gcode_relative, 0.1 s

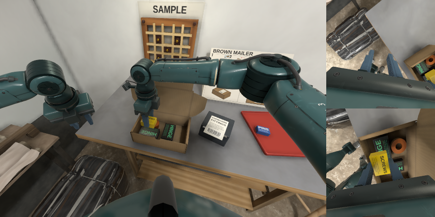R 465 59 971, 0 0 -100, 96 -28 0, 39. L 411 282 1011, 22 13 -97, 46 -89 -1, 34. Base. Head 0 42. Camera 113 1 1351, 74 0 -67, 0 -100 0

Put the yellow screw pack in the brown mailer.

T1 G91 G1 X0.6 Y1.5 Z-15.7 A0.0 B0.0 C0.0 S29.2
